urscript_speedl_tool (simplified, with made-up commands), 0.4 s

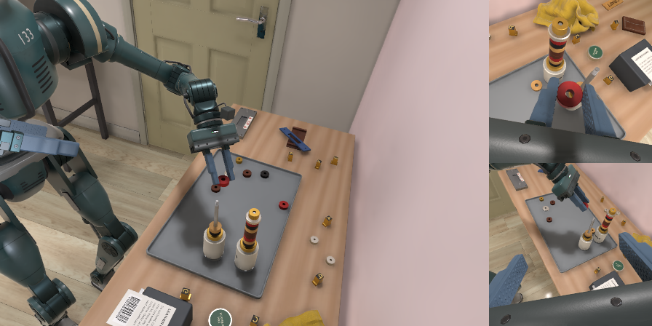R -264 329 396, 65 56 52, 73 -28 -62, 110. L 5 529 546, 32 67 -67, -90 -1 -44, 29. Base. Camera 758, 7 66 75, 99 -10 0

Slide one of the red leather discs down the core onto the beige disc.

right: speedl(in_tool([0.000, 0.000, 0.000, 0.00, 0.00, 0.00]), a=5)
right: rq_move(0)
left: speedl(in_tool([0.024, 0.048, -0.004, -0.06, 0.00, 0.06]), a=5)
left: rq_move(202)
set_base([0.000, 0.000, 0.000])
